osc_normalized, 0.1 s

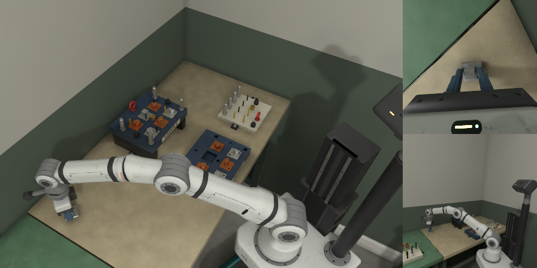R 587 -501 30, 0 0 -100, -23 -97 0, 33. Base. Camera 651 253 1142, -44 -51 -74, -79 61 4

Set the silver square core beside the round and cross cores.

[0.000, 0.000, 0.000, 0.000, 0.000, 0.000, 0.99, 0.000, 0.000, 0.000]
